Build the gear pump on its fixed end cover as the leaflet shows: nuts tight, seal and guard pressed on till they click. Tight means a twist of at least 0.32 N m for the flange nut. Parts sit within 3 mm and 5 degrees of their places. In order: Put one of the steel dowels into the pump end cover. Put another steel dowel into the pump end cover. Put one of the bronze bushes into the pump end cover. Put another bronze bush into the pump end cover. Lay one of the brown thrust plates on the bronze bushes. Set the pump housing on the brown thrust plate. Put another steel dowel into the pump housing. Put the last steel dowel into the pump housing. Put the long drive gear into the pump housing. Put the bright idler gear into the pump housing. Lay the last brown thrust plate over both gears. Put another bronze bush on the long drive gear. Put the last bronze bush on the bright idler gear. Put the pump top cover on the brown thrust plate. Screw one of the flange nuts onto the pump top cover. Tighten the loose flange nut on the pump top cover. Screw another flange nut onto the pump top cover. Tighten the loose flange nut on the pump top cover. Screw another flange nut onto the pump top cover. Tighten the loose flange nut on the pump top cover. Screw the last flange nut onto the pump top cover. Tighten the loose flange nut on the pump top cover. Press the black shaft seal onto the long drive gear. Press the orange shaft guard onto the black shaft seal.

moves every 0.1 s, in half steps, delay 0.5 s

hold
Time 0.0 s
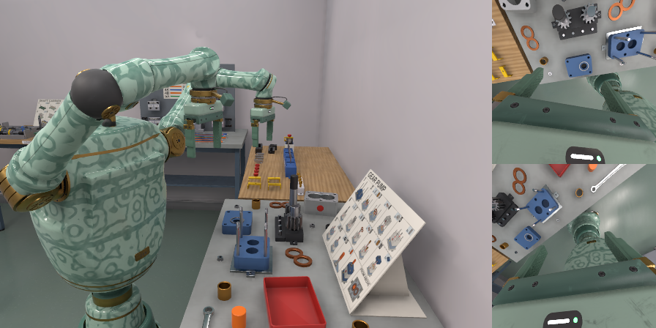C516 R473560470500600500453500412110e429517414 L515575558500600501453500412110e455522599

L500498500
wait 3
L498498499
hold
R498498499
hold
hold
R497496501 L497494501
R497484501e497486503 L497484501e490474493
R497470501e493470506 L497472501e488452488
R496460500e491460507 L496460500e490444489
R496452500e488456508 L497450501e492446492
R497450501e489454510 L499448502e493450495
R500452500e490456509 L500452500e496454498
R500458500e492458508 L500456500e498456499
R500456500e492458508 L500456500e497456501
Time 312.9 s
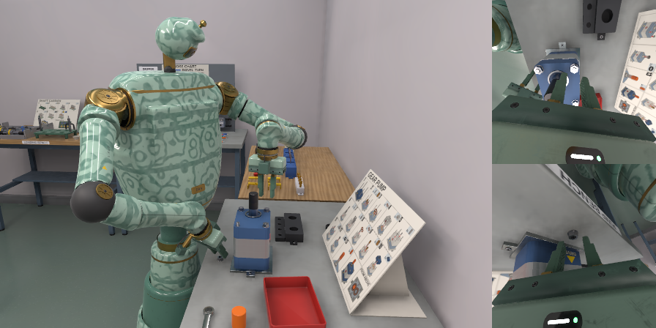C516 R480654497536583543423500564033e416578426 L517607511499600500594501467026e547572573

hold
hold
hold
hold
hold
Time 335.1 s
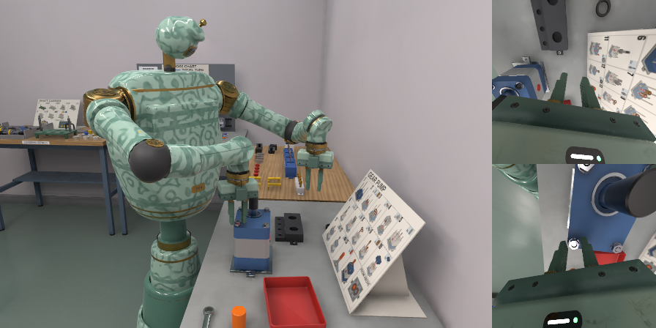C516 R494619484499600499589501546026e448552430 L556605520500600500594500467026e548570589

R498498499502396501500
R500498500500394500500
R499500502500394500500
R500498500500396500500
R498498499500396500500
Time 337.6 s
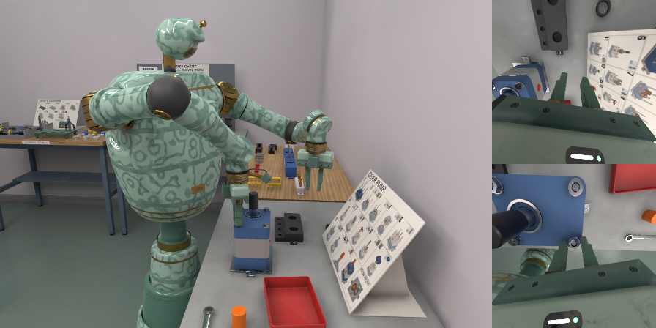C516 R494619484500600500516500401026e458521439 L556605520500600500594500467026e548570589

R497500501500546500500
R497500501500590500500
R497500501500604500500
R497500501499606502500
R497500501499608502500
R497500501500608500500
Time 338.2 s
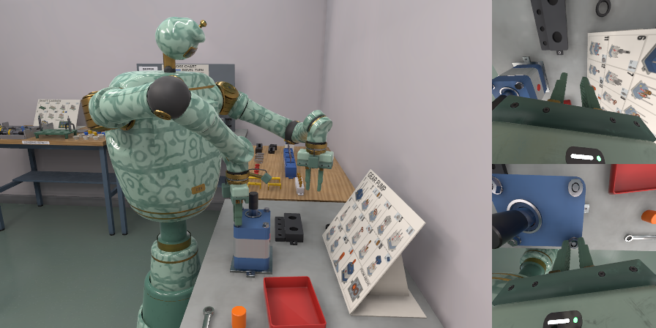C516 R494619484500600500512500401016e457522438 L556605520500600500594500467026e548570589

R497500501500606500500
R497500501500606500500
R497500501500606500500
R497500501500606500500
R497500501500606500500e490532489
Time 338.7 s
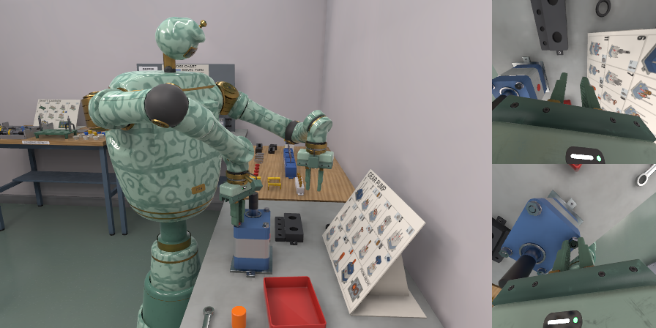C516 R494619484499600500423499436016e456527435 L556605520500600500594500467026e548570589

R497500501500606500500
R497498501500606500500
R497498501500606500500
R497498501500606500500
R497498501500606500500
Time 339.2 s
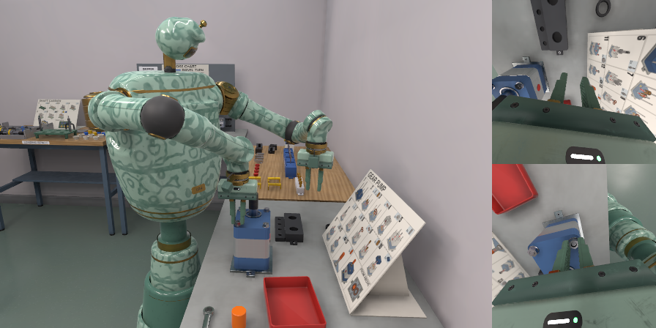C516 R494619484500600500405500530016e454534433 L556605520500600500594500467026e548570589

R497498503500606500500
R497498503500606500500
R497498503500608500500
R497498503500608500500
R497498503500606500500
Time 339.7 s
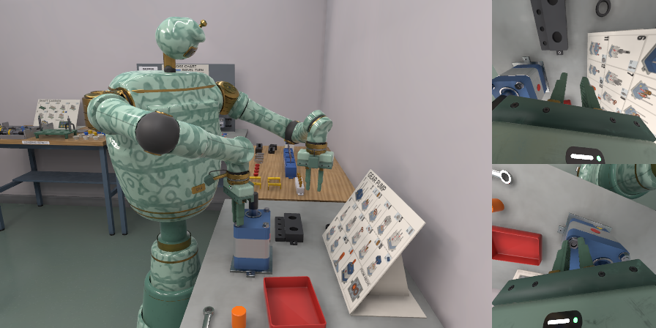C516 R494619484500600499474500597016e451542431 L556605520500600500594500467026e548570589

R498498504502606501500
R498498504502606501500
R498498504500606500500
R498498504500606500500
R498498504501598498510
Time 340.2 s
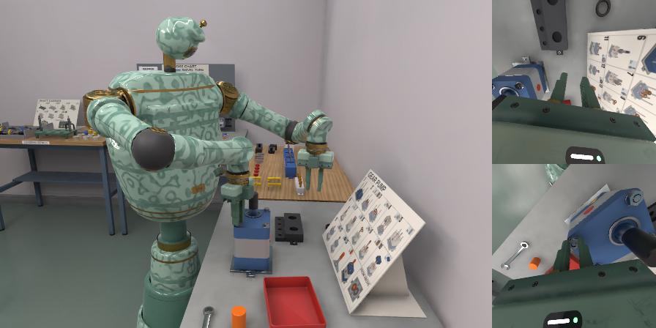C516 R494619484500600499569501573016e449551430 L556605520500600500594500467026e548570589

R498498504503560499500
R499498502502522501500
hold
hold
hold
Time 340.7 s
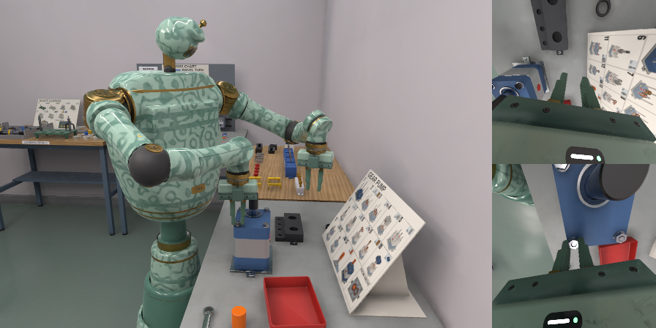C516 R494619484499600499598501482016e446560431 L556605520500600500594500467026e548570589

hold
R499500502500454500500
R499500502500410500500
R500500500500396500500
R498500499500396500500
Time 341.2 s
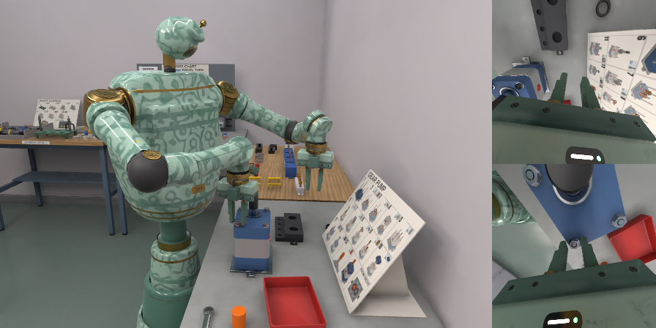C516 R494619484499600500593501464026e445561431 L556605520500600500594500467026e548570589

R498498499500396500500
R497498501500394500500
R497498501500394500500
R500500500502396501500
R500500500502396501500
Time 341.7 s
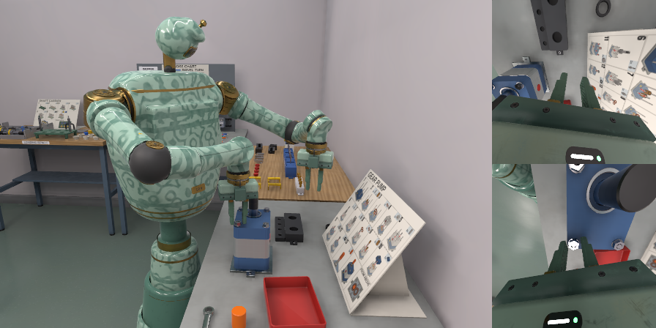C516 R494619484499600500593501536026e448554431 L556605520500600500594500467026e548570589

R500498500500396500500
R497498501500396500500
R497498501500396500500
R500498500502394501500
R500500500502394501500
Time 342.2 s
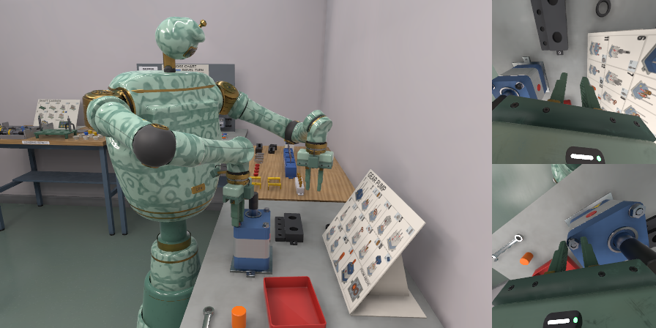C516 R494619484499600500519501598026e451544431 L556605520500600500594500467026e548570589

R498500499500396500500
R498498499500396500500
R499498502502396501500
R500500500502396501500
R500500500500394500500
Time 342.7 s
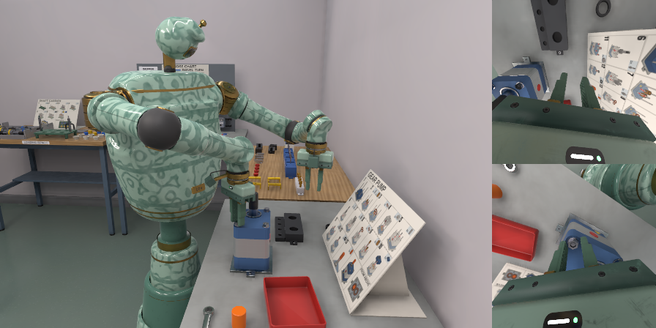C516 R494619484499600499427500568026e453536432 L556605520500600500594500467026e548570589

R500498500500394500500
R497498501500396500500
R497498501502396501500
R500500500502396501500
R500500500500396500500
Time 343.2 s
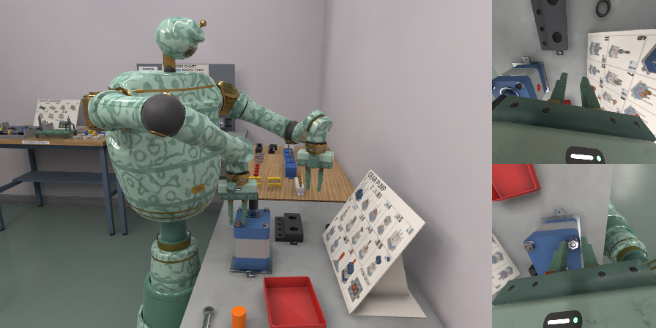C516 R494619484499600499403499475026e456529435 L556605520500600500594500467026e548570589

R500498500500394500500
R498498499500402500500
R498500499500440500500
R499500502500480500500
hold
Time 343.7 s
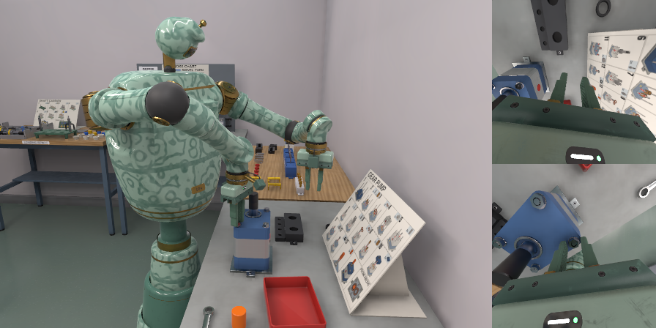C516 R494619484500600500469500405026e457523438 L556605520500600500594500467026e548570589

R500500500500500500474
hold
hold
hold
hold
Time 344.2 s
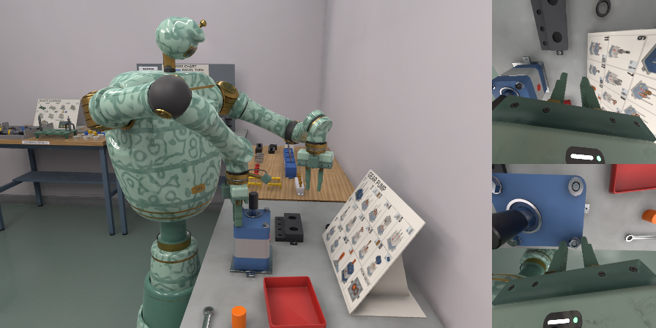C516 R494619484500600500516500401026e458521439 L556605520500600500594500467026e548570589

hold
R497498501500546500500
R497498501500590500500
R497498501500604500500
R499498502500606500500e491524485
R499498502500606500500
R497498501500606500500
R497498501500606500500
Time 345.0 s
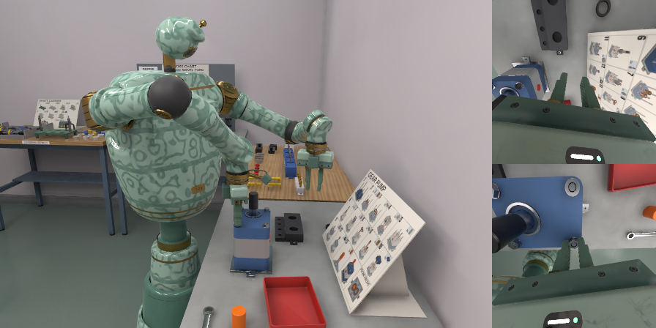C516 R494619484500600500493500400016e457522438 L556605520500600500594500467026e548570589

R497498501500604500500
R497498501500604500500
R497498501500606500500
R497498501500606500500
R497498501500604500500
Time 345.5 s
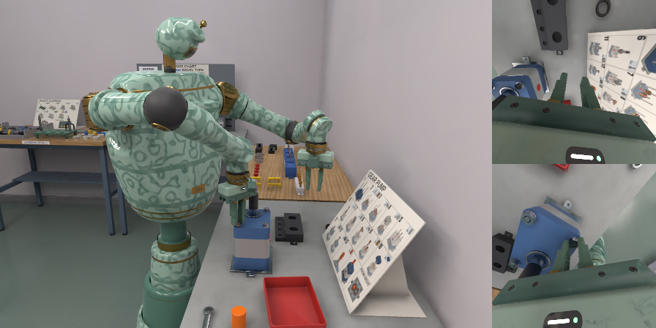C516 R494619484500600500412499453016e456529435 L556605520500600500594500467026e549570589

R497498501500604500500
R497498501500606500500
R497498501500606500500
R497498501500606500500
R497498503500604500500
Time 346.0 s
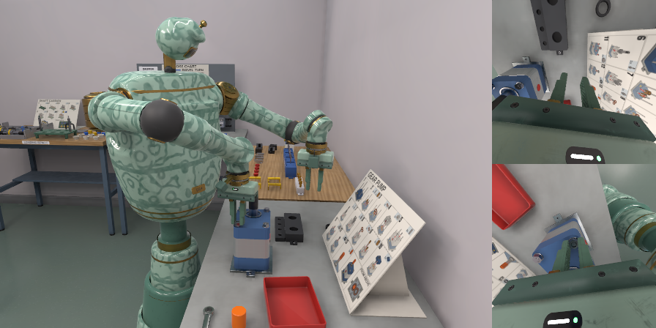C516 R494619484500600500413500549016e454535432 L556605520500600500594500467026e549570589

R497498503500604500500
R497498503500606500500
R497498503500606500500
R497498503500604500500
R497498503500604500500
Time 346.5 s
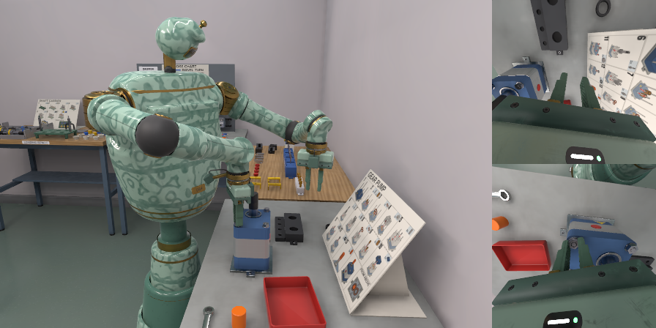C516 R494619484499600499496501600016e451543431 L556605520500600500594500467026e548570589

R498498504502606501500
R498498504502606501500
R498498504501604498500
R498498504501596498510
R498498504502560501500
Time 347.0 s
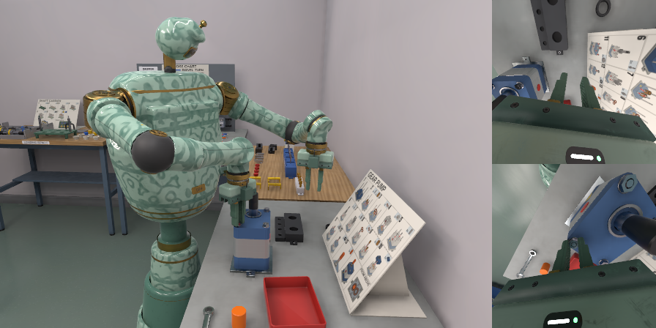C516 R494619484499600499582501558016e448552430 L556605520500600500594500467026e548570589

R499498502500522500500
hold
hold
hold
R499498502
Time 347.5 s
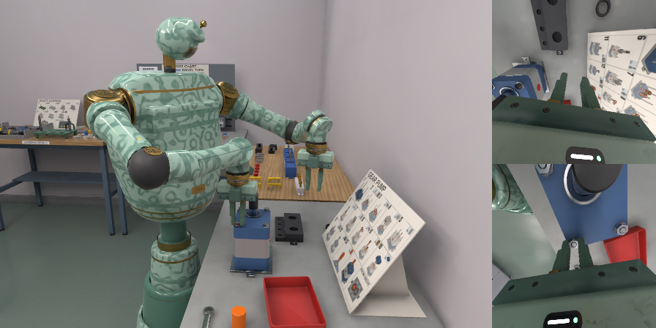C516 R494619484499600499595501468026e446561431 L556605520500600500594500467026e548570589

R499498502500492500500
R499500502500454500500
R500500500502414501500
R500498500502398501500
R498498499500396500500
R498500499500396500500
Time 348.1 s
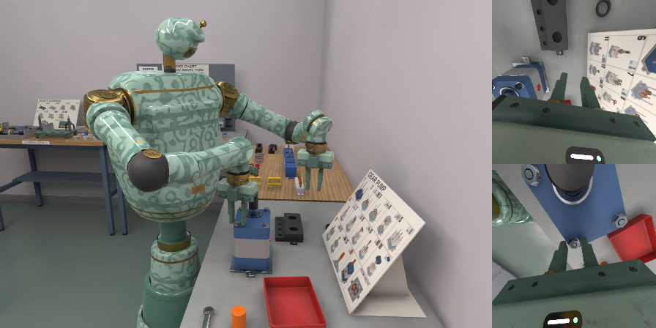C516 R494619484499600499594501465026e446560431 L556605520500600500594500467026e548570589

R499500502500396500500
R499498502500396500500
R498498499500394500500
R498498499502394501500
R500498500502396501500
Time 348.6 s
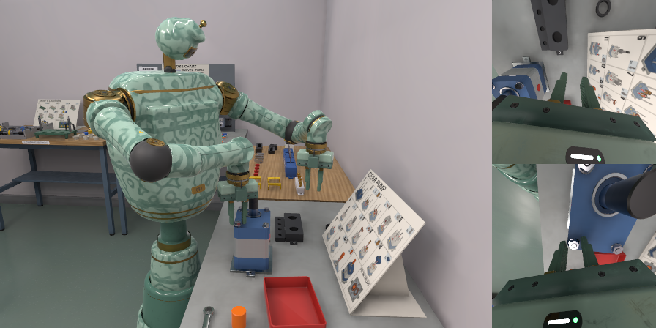C516 R494619484499600499589501546026e449552430 L556605520500600500594500467026e548570589

R500500500500396500500
R499500502500396500500
R497498501502394501500
R498498499502394501500
R498500499500396500500
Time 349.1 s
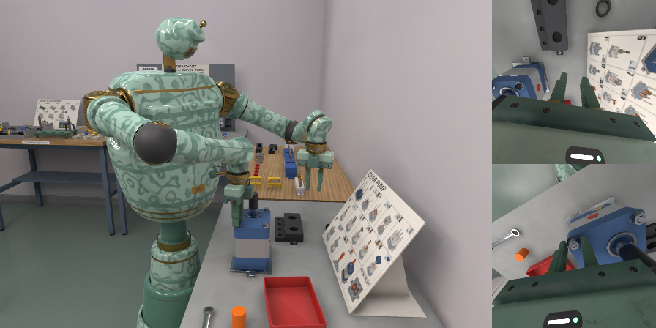C516 R494619484499600499509501600026e451542431 L556605520500600500594500467026e548570589

R500500500500396500500
R500498500502396501500
R500498500502396501500
R497500501500394500500
R497500501500394500500
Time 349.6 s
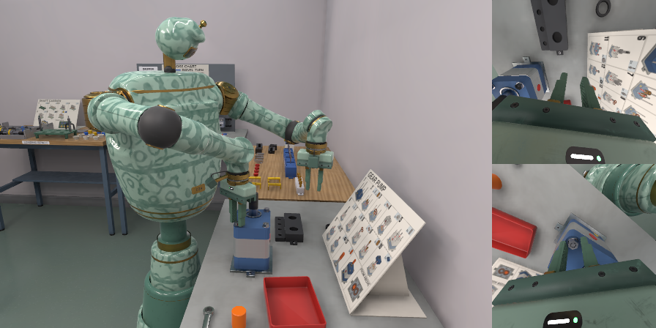C516 R494619484499600499420500561026e454534433 L556605520500600500594500467026e548570589

R500498500500396500500
R500498500502396501500
R500498500502394501500
R498500499500396500500
R498500499500396500500
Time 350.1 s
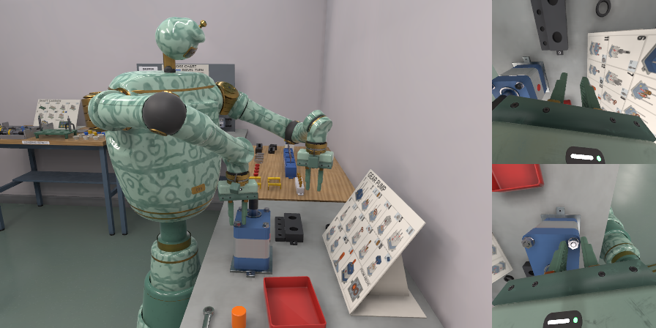C516 R494619484499600499406499465026e456527436 L556605520500600500594500467026e548570589

R499500502500402500500
R499498502500440500500
R498498499500480500500
hold
R500500500500500500474
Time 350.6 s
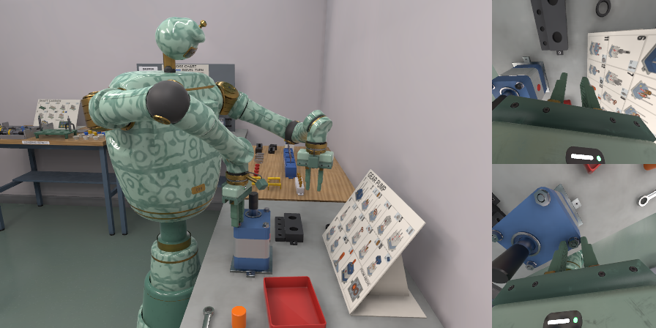C516 R494619484500600500479500402026e458522438 L556605520500600500594500467026e548570589

hold
hold
hold
hold
hold
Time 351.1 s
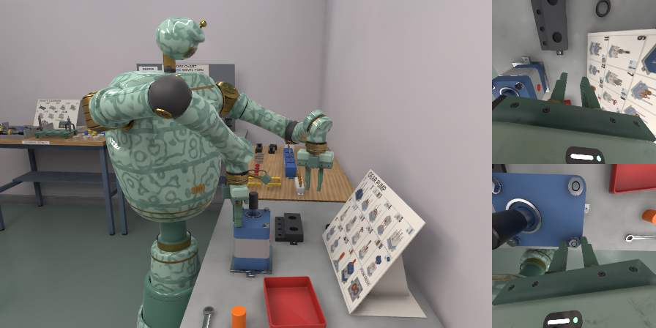C516 R494619484500600500516500401023e458521439 L556605520500600500594500467026e548570589

R499500502500544500500
R499500502500586500500
R499500502500600500500
R499500502500600500500
R499500502500600500500
R500500500500600500500
R500500500500600500500
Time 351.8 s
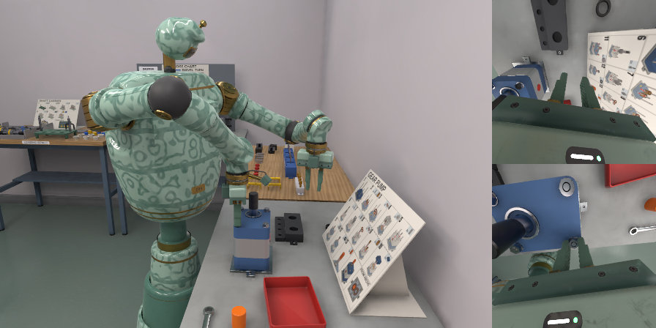C516 R494619484500600500484500401016e458522438 L556605520500600500594500467026e548570589

R498500499500602500500e490528487
R498500499500600500500
R498500499500600500500
R498500499500600500500
R498500499500600500500
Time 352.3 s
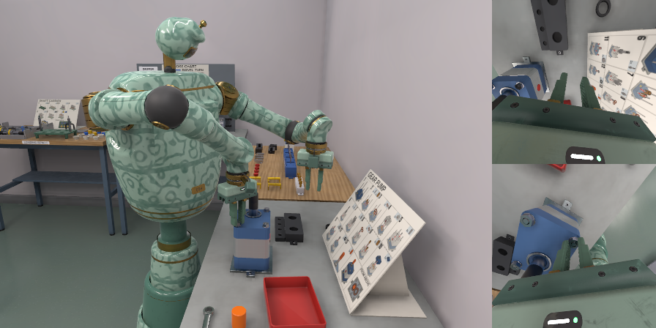C516 R494619484499600500410499457016e456527436 L556605520500600500594500467026e548570589

R496498498500602500500
R496498500500602500500
R496498500500600500500
R496498500499600502500
R496498500499600502500
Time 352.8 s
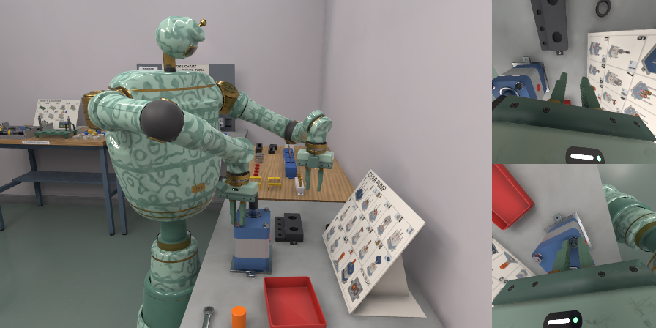C516 R494619484499600500413500549016e454535433 L556605520500600500594500467026e548570589

R495498502500600500500
R495498502500600500500
R495498502500600500500
R497498503500600500500
R496498505502600501500
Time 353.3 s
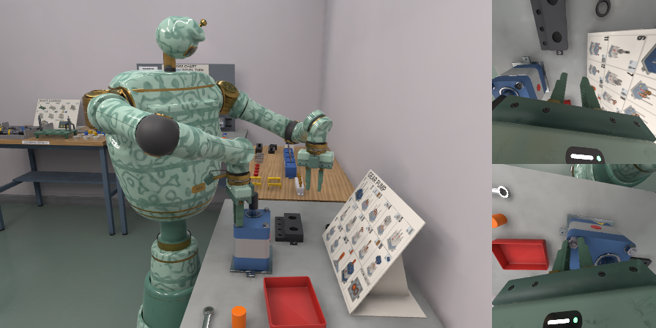C516 R494620484499600500491500600016e451542431 L556605520500600500594500467026e548570589

R496498505502600501500
R496498505502598501500
R498498506500590500500
R498498506500580500500
R498498506502566501500
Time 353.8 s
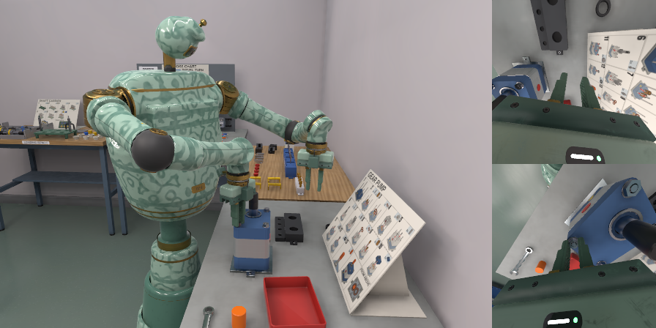C516 R494620484500600499577501564016e448551430 L556605520500600500594500467026e548570589

R498498506502554501500
R500498504502544501500
R500498504502534501500
R498498504501520498500
R499498502
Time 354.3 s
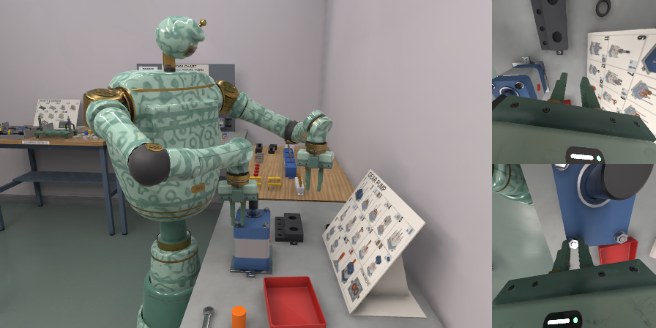C516 R494620484499600499600501490016e446558431 L556605520500600500594500467026e548570589

R499498502500504500500
hold
R499498502500502500510
R499498502500502500509
R499496502 L499500502500498500500
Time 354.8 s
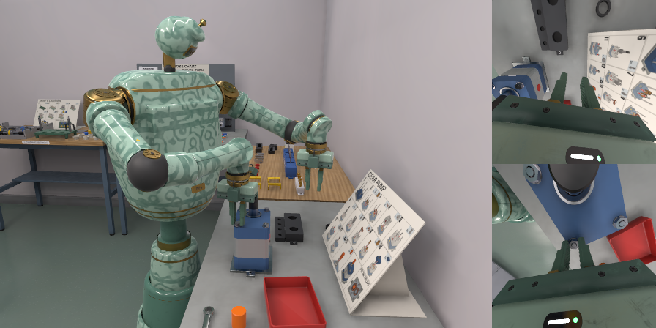C516 R494620484499600500594500467018e445561431 L556605520500600500594500467026e548570589

R499486497 L507500509500488500500
R499472493 L518502523500474500534
R499460476 L531502539500456500500e499498537
R499458456 L543504553500440500500
R499472432 L547506557500434500500
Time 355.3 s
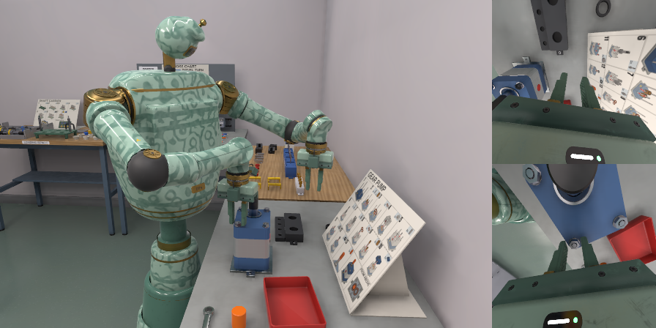C516 R494619484499600500594501465027e446561432 L556605520500600500595500468026e548570589

R499492417 L547506557500432500500
R497512416 L546512559500432500500
R497524425 L549518558501432498500
R500536445501500498500 L545532556501434498500
R501544463 L543546553500438500500
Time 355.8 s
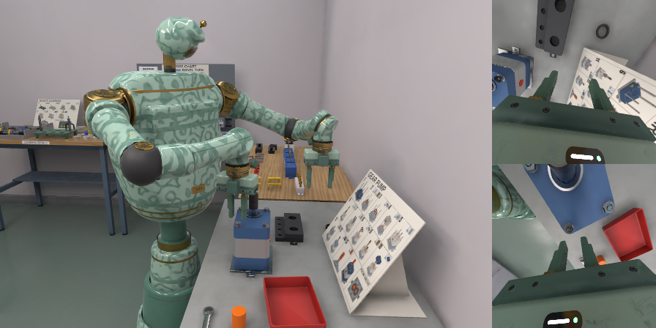C516 R494611475499600500594500465027e441554426 L566606531500600500599500512060e548568599

R499538478 L535562545500450500500
R499528491 L526574535501462498500
R499514497 L515580520501476498500
L507582509500488500500
L501582503e481542488
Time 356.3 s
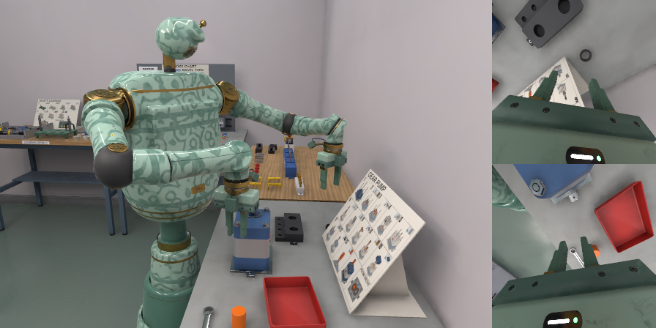C516 R493618457500600501594500465027e431556421 L578614547499600500572501569060e545566610

L498578499e480542485
L496562498499502497500
L498540499
L498520499
hold
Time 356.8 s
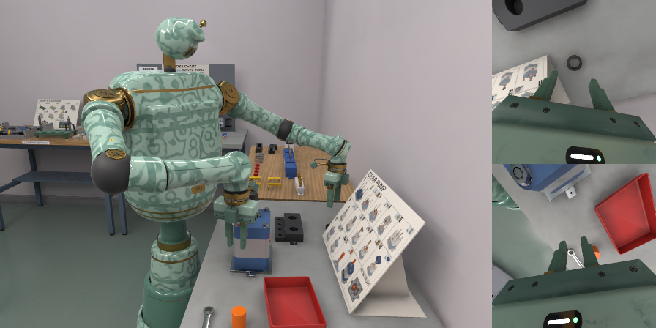C516 R493622456500600500594500465027e430558421 L583635552499600500556501583060e541574610

L498500499
hold
hold
hold
hold
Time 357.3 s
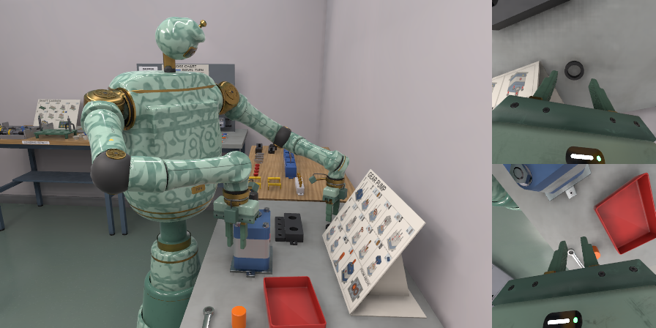C516 R493622456500600500594500465027e430558421 L583645552500600500556500583060e539579608

L500506500
L500516500
L500526500
L499532502502500501500
L499532502
L500526500
L498520499
L500512500
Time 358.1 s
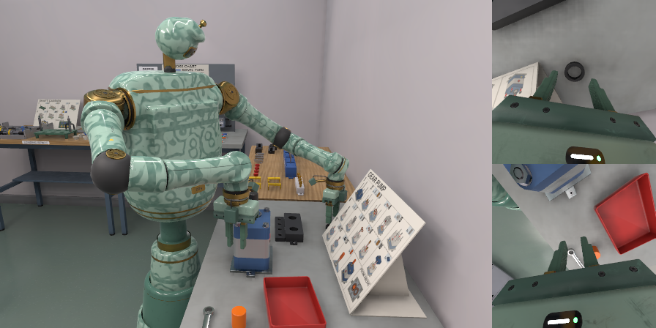C516 R493622456500600500594500465027e430558421 L583649552500600499556500583060e538581607

L500504500
hold
L498500499500500500460
L498500499500500500460
L500498500500500500460
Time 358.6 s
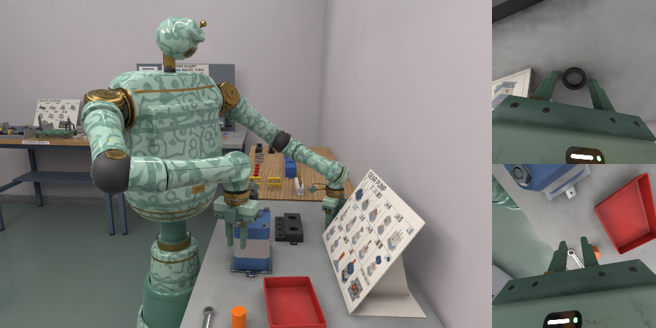C516 R493622456500600500594500465027e430558421 L583656552499600500556500583060e537583604

hold
L499498502500500500460
L499500502500500500490
L500500500500500500490
L500500500500500500490
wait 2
